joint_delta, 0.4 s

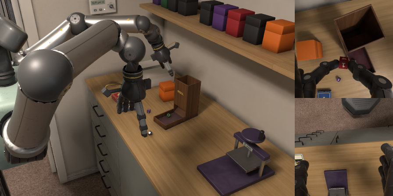R joints 169 38 -137 117 -80 55 58, 398 -263 1214, 0 0 -100, 0 100 0, 126, tips 0 -75 145, 23 74 147, 0 74 147, -23 74 147. L joints 124 11 -131 57 -56 31 -145, 780 158 1128, 42 -7 -91, -28 -96 -5, 12, tips 0 15 145, 23 -90 139, 0 -15 146, -23 -83 143. Torso joints 702. Camera 112 -949 1724, 38 78 -50, 90 -44 0

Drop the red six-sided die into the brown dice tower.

R501500501501500501501500i500500500m500500500 L452440508427553452530488t500495498i500500500m500508498r500500500
